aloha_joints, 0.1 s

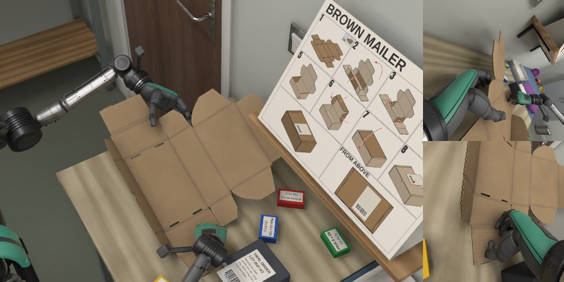R joints 66 61 -70 94 95 -49 -38, 534 -217 799, 2 0 -100, 50 87 2, 18, tips 18 24 106, 17 71 107, 6 44 75, -10 40 66, -21 39 60. L joints 52 16 -8 66 85 -80 29, 617 91 955, -36 -92 -18, -91 30 30, 82, tips 15 1 124, 21 -97 125, 4 -95 125, -13 -95 121, -27 -94 107. Torso joints 211. Base. Camera 153 -888 2083, 34 57 -74, 85 -52 -1
[0.902, 0.283, -0.144, 1.150, 1.491, -1.405, 0.515, 0.85, 0.015, 0.001, 0.124, 0.021, -0.097, 0.125, 0.004, -0.095, 0.125, -0.013, -0.095, 0.121, -0.027, -0.094, 0.107, 1.158, 1.064, -1.217, 1.649, 1.667, -0.864, -0.667, 0.19, 0.018, 0.024, 0.106, 0.017, 0.071, 0.107, 0.006, 0.044, 0.075, -0.010, 0.040, 0.066, -0.021, 0.039, 0.060, 0.211, 0.000, 0.000, 0.000]

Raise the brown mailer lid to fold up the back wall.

[0.815, 0.324, -0.142, 1.323, 1.527, -1.465, 0.378, 0.83, 0.015, 0.000, 0.124, 0.021, -0.092, 0.126, 0.004, -0.096, 0.126, -0.013, -0.095, 0.121, -0.028, -0.096, 0.106, 1.145, 1.054, -1.227, 1.632, 1.664, -0.855, -0.676, 0.28, 0.019, 0.020, 0.109, 0.015, 0.080, 0.111, 0.006, 0.044, 0.074, -0.010, 0.040, 0.066, -0.021, 0.039, 0.060, 0.210, 0.000, 0.000, 0.000]
